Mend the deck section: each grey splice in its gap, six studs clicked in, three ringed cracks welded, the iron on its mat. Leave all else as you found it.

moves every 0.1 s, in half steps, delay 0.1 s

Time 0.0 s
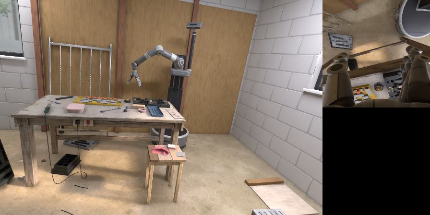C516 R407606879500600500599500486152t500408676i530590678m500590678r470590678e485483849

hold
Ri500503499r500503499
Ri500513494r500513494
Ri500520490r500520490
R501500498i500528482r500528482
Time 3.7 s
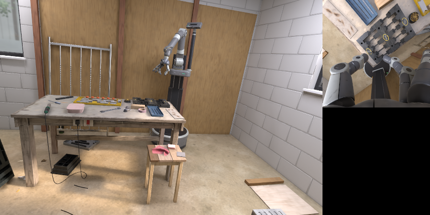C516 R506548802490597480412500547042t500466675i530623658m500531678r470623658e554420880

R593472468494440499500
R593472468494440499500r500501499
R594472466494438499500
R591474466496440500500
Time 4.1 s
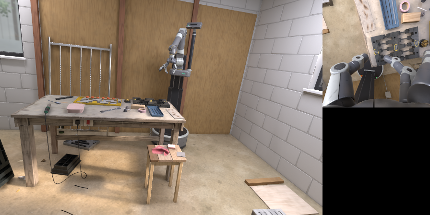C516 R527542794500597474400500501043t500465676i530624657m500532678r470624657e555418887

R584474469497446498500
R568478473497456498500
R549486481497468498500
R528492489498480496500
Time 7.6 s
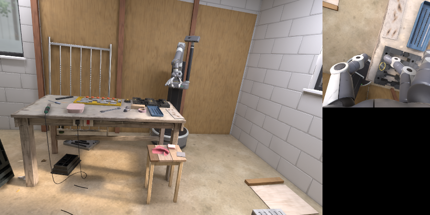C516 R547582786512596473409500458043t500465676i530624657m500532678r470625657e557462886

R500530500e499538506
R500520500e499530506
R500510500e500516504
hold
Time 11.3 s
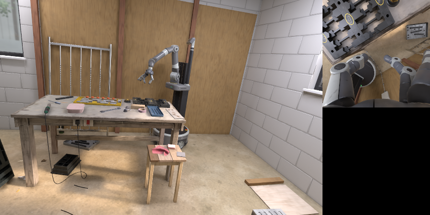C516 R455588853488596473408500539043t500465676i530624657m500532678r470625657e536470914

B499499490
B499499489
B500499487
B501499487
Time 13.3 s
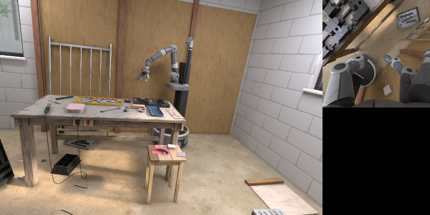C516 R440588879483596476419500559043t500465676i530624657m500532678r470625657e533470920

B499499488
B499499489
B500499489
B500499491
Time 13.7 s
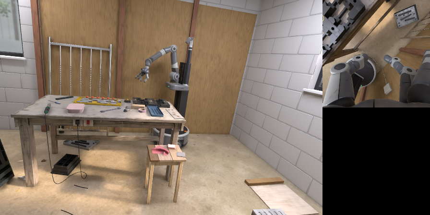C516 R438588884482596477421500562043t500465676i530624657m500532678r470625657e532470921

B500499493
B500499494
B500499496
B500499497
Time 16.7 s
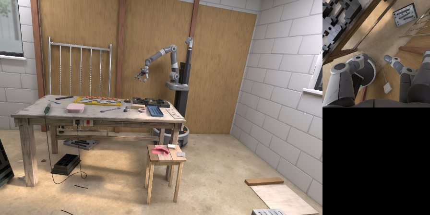C516 R437588886481596477422500563043t500465676i530624657m500532678r470625657e532470922

B500500523
R501500498 B500500528
B500500533
B500500537
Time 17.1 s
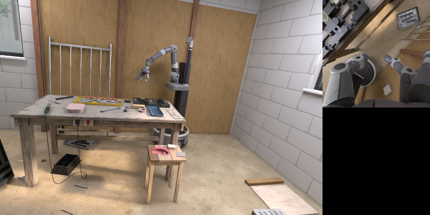C516 R441589877483596476418500558043t500465676i530624657m500532678r470625657e533470920

B500500541
B500500545
B501500549
B501500553
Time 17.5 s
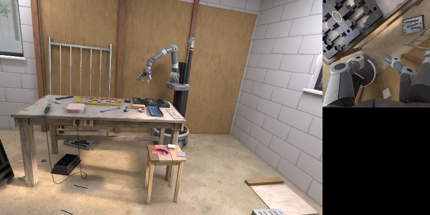C516 R449589863486596474412500547043t500465676i530624657m500532678r470625657e535470916

B500500557
B500500561
B500500564
R501500498 B501500567
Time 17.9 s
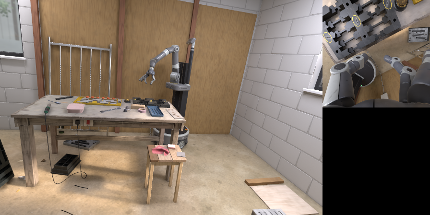C516 R463588844491596472405500531043t500465676i530624657m500532678r470625657e539470911

B501500569
B500500572
B500500574
B501500577
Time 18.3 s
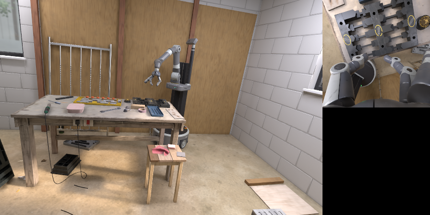C516 R485589824497596471401500510043t500465676i530624657m500532678r470625657e544470907

B501500579
B500500581
B500500583
B500500583
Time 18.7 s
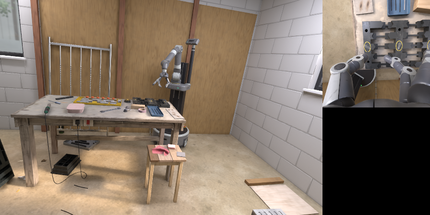C516 R514589809504596471401500486043t500465676i530624657m500532678r470625657e551470903

B501500584
B501500585
B500500586
B500500586
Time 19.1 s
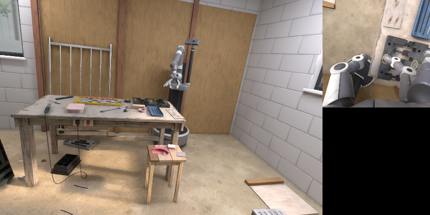C516 R548589800512596473408500461043t500465676i530624657m500532678r470625657e560470901

B501500585
B501499585
B501499587
B501499588
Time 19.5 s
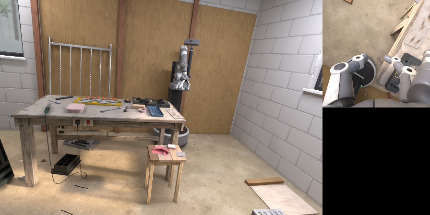C516 R582589801518596477421500439043t500465676i530624657m500532678r470625657e569470901

B502499588
B503499587
B502499585
B501499583
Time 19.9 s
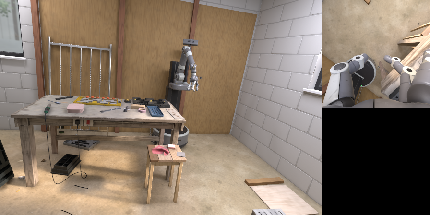C516 R615588810523596482439500421043t500465676i530624657m500532678r470625657e577470904

B501498581
B501498579
B500498574
B499498568
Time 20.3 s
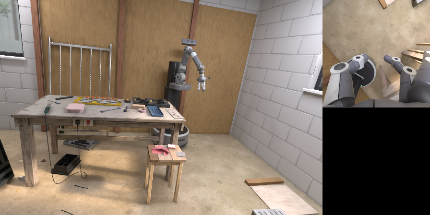C516 R644589826527596488460500409043t500465676i530624657m500532678r470625657e584470908

B499498564
B499498560
B500498556
R498500499 B501498553
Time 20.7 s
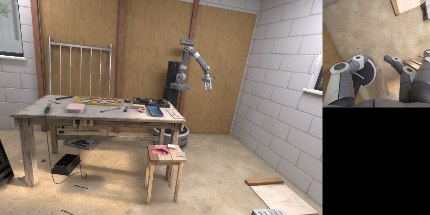C516 R664589845529596494479500402043t500465676i530624657m500532678r470625657e589470913

B501498550
B500498547
B500498542
B500498537
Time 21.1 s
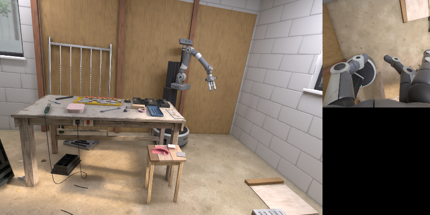C516 R676589861529596498494500400043t500465676i530624657m500532678r470625657e592470917

B501498533
B501498529
B500498525
B500498520
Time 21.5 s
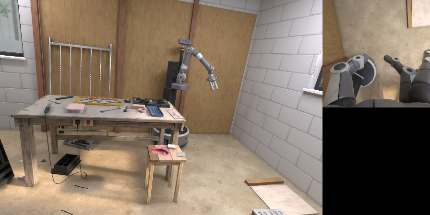C516 R683589873529596501505500400043t500465676i530624657m500532678r470625657e594470920

R498498499 B501498513
R500500496 B501498510
hold
B502498501
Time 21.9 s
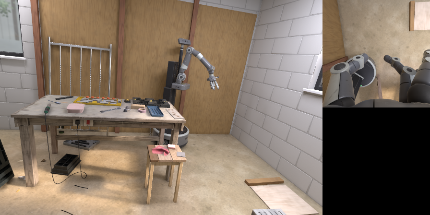C516 R686589879529596503509500400043t500465676i530624657m500532678r470625657e594470921

B506498496
B511498493
B517498492
R500500500 B522498491
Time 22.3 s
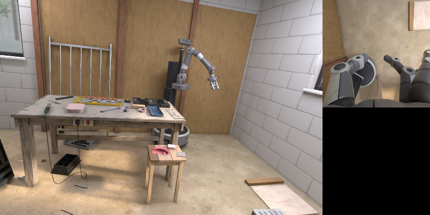C516 R687588875530596502507500400043t500465676i530624657m500532678r470625657e596470920

B527498491
B532499489
B537499487
B542499482
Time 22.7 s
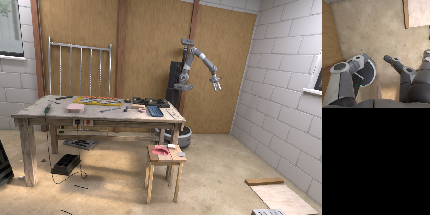C516 R691588860530595500500500400043t500465676i530624657m500532678r470625657e604470911

B547499478
B551500473
B554500469
B557500463
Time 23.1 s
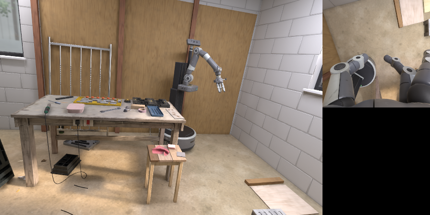C516 R701588837529596497490500401043t500465676i530624657m500532678r470625657e619470897

R499500497 B560499458
B563499454
B565499452
B567499449
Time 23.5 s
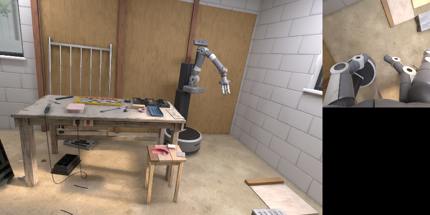C516 R708588805529596493476500403043t500465676i530624657m500532678r470625657e635470875

B569498445
B571498443
R498500499 B572498442
B573497440
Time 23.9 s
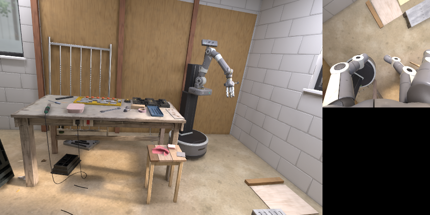C516 R711588766527596488461500408043t500465676i530624657m500532678r470625657e651470848

B573497439
B572497442
B572497441
B571497442
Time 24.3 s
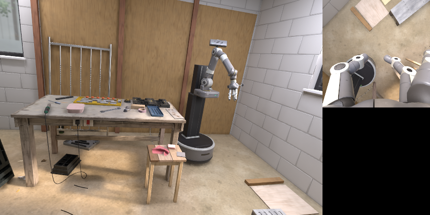C516 R706588725525596484445500417043t500465676i530624657m500532678r470625657e661470816

R498500499 B570497443
B568497445
B565497447
B563497449
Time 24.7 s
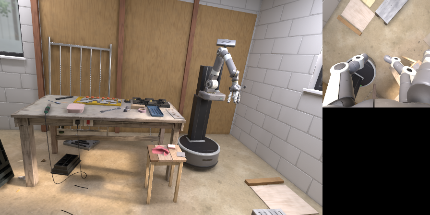C516 R694588687521596480431500427043t500465676i530624657m500532678r470625657e666470784

B560497452
B557497456
B553498459
B549498462
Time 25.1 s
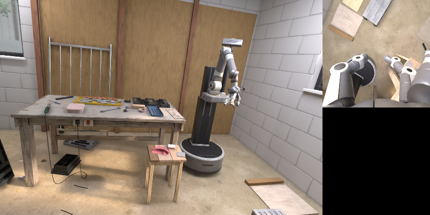C516 R678589656518596477421500439043t500465676i530624657m500532678r470625657e665470757

B545498464
B541498468
R502500501 B536499473
B530499477
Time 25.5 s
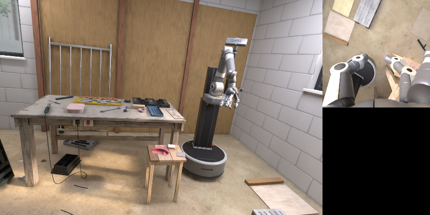C516 R664589635515596475415500448043t500465676i530624657m500532678r470625657e662470736

B525499480
B520499484
B516499489
B510499493
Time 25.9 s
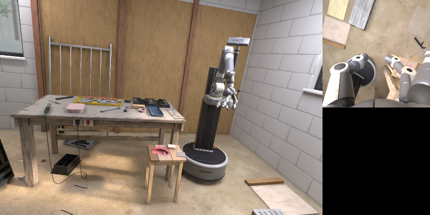C516 R655589623514596474411500453043t500465676i530624657m500532678r470625657e659470724

B504499496
hold
hold
hold
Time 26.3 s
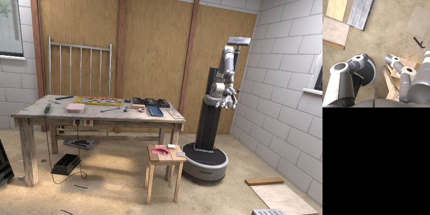C516 R653588621514596474411500454043t500465676i530624657m500532678r470625657e658470722

B500500500
hold
hold
hold
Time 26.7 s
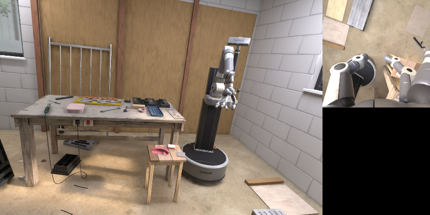C516 R653589621513596474411500455043t500465676i530624657m500532678r470625657e658470722

B504500504
B515500514
B530501529
B544502543
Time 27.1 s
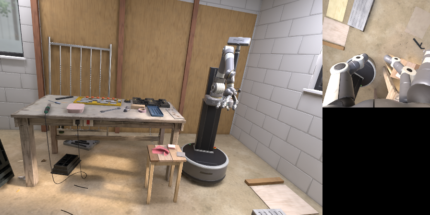C516 R655588617514595474412500453043t500465676i530624657m500532678r470625657e658470719

R505502496 B552503550
B554503552
B551503548
B543502540
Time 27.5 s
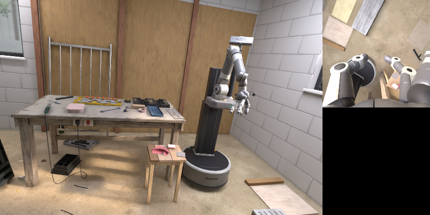C516 R675589595518596476420500440043t500465676i530624657m500532678r470625657e663470698

B530501528
R498498503 B515501513
R495498504 B509501500
B516501490
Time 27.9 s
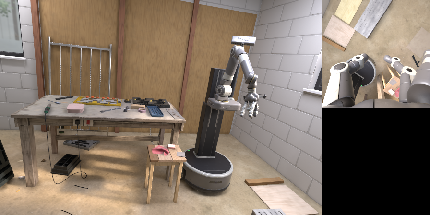C516 R686589585519596478424500434043t500465676i530624657m500532678r470625657e667471685

B530500484
B543500479
B552500476
B557499472
